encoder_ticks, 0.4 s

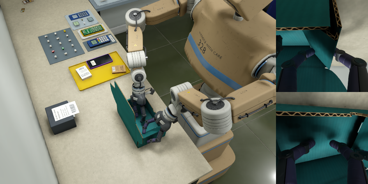R joints 84 10 -104 82 -53 -6 68, 430 -22 26, 13 34 -93, -6 94 33, 31, tips 0 -23 145, 0 24 147. L joints 91 7 -116 105 -65 -44 96, 449 97 50, 60 -7 -80, 3 100 -6, 33, tips 0 27 146, 0 -23 146. Torso joints 497. Base. Camera 747 568 1053, -29 -56 -78, -90 44 2
3007,2156,865,2976,1447,1985,2823,31,0,-23,145,0,24,147,3081,2130,727,3244,1310,1542,3140,33,0,27,146,0,-23,146,497,0,0,2048

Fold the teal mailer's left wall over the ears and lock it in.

2996,2159,860,2971,1459,1983,2813,46,0,-39,148,0,24,147,3078,2131,726,3241,1312,1542,3137,29,0,23,145,0,-22,146,496,0,0,2048
